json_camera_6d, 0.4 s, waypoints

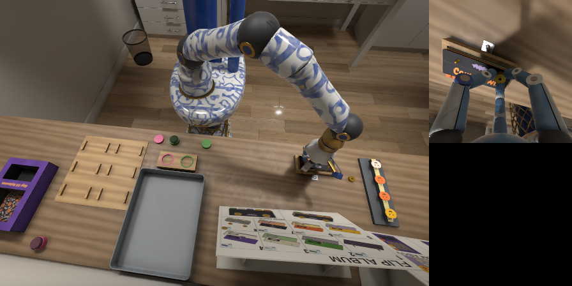R 352 79 738, 2 48 88, -97 -21 14, 16, tips 0 -17 146, 14 8 146, -15 8 146. Base. Camera 746, -2 -48 -88
{"arm": {"position": [0.352, 0.079, 0.738], "rotation": [-0.254, 0.851, -0.460, -0.967, -0.213, 0.140], "gripper": 0.016, "thumb": [0.000, -0.017, 0.146], "index": [0.014, 0.008, 0.146], "middle": [-0.015, 0.008, 0.146]}, "base": [0.000, 0.000, 0.000]}

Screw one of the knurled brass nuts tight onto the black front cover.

{"arm": {"position": [0.352, 0.078, 0.737], "rotation": [-0.263, 0.850, -0.457, -0.965, -0.222, 0.141], "gripper": 0.001, "thumb": [0.000, -0.015, 0.145], "index": [0.010, 0.007, 0.145], "middle": [-0.012, 0.006, 0.145]}, "base": [0.000, 0.000, 0.000]}
